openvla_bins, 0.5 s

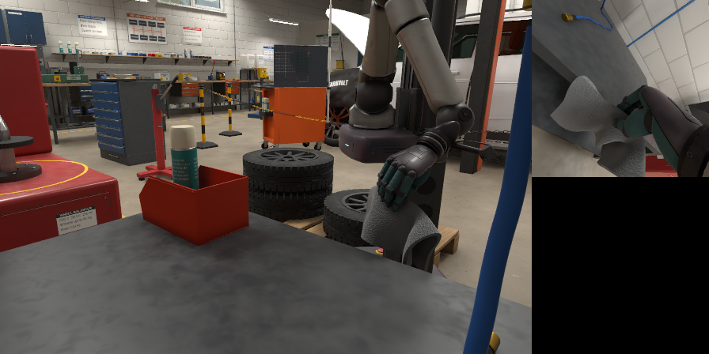R 281 59 799, -36 88 30, -68 -3 -73, 0, tips 17 40 124, 22 56 126, 4 54 125, -13 51 122, -28 51 109. Camera 346, 0 -97 -26

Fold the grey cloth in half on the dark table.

132 126 124 159 127 161 0 128 128 128 128 128 128 128 128 128 128 128 128 128 128 128
